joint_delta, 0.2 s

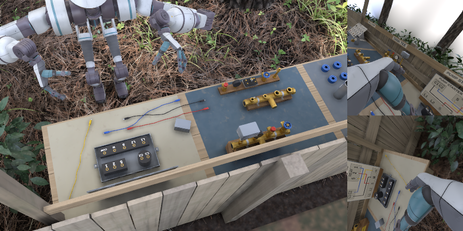R joints 60 79 3 142 -91 71 -29, 576 -232 269, 43 86 -26, 42 -45 -79, 119, tips 21 -14 152, 30 130 154, 6 130 155. L joints 84 70 -14 144 46 -90 125, 641 298 347, 73 -48 -49, -58 -81 -6, 119, tips 21 13 152, 30 -130 154, 6 -130 154. Torso joints 273. Base. Camera 1549 -33 1701, -41 18 -89, 29 96 6

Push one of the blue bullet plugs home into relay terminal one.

R534484456487601428573500t500500500i500500500m500500500 L498501501500500502500500 B500500500
